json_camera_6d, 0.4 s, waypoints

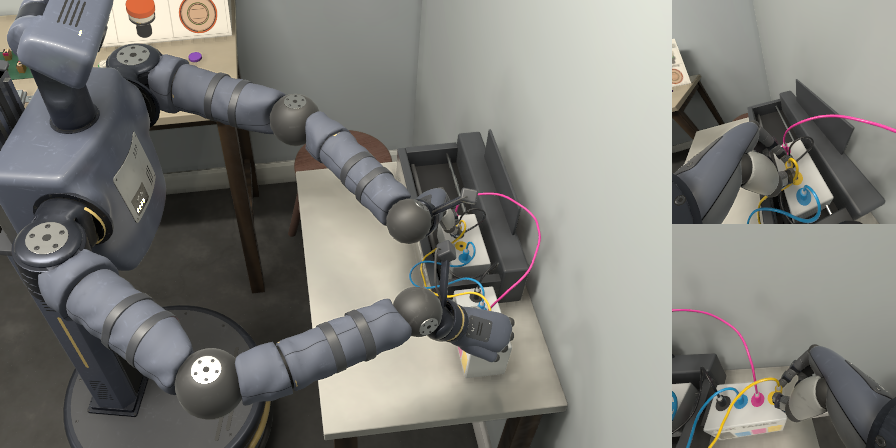R 259 174 1210, 19 20 96, 95 22 -24, 1, tips 15 34 124, 16 57 125, 7 44 65, -10 42 58, -22 42 53. L 228 4 1359, 54 49 68, 8 78 -62, 1, tips 15 -35 124, 16 -57 126, 7 -44 65, -11 -42 57, -22 -41 52. Base. Camera 1190, -3 -65 -76
{"right": {"position": [0.259, 0.174, 1.210], "rotation": [0.255, -0.956, 0.144, 0.947, 0.217, -0.235], "gripper": 0.001, "thumb": [0.015, 0.034, 0.124], "index": [0.016, 0.057, 0.125], "middle": [0.007, 0.044, 0.065], "ring": [-0.010, 0.042, 0.058], "little": [-0.022, 0.042, 0.053]}, "left": {"position": [0.228, 0.004, 1.359], "rotation": [0.838, -0.391, -0.380, 0.080, 0.778, -0.623], "gripper": 0.001, "thumb": [0.015, -0.035, 0.124], "index": [0.016, -0.057, 0.126], "middle": [0.007, -0.044, 0.065], "ring": [-0.011, -0.042, 0.057], "little": [-0.022, -0.041, 0.052]}, "base": [0.000, 0.000, 0.000]}

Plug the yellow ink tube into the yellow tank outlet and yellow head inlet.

{"right": {"position": [0.268, 0.184, 1.231], "rotation": [0.251, -0.961, 0.119, 0.946, 0.217, -0.242], "gripper": 0.000, "thumb": [0.017, 0.040, 0.122], "index": [0.017, 0.050, 0.123], "middle": [0.007, 0.044, 0.064], "ring": [-0.010, 0.042, 0.058], "little": [-0.022, 0.042, 0.053]}, "left": {"position": [0.239, 0.020, 1.374], "rotation": [0.825, -0.430, -0.366, 0.108, 0.757, -0.644], "gripper": 0.000, "thumb": [0.016, -0.041, 0.122], "index": [0.017, -0.050, 0.124], "middle": [0.007, -0.044, 0.064], "ring": [-0.011, -0.042, 0.057], "little": [-0.021, -0.041, 0.052]}, "base": [0.000, 0.000, 0.000]}
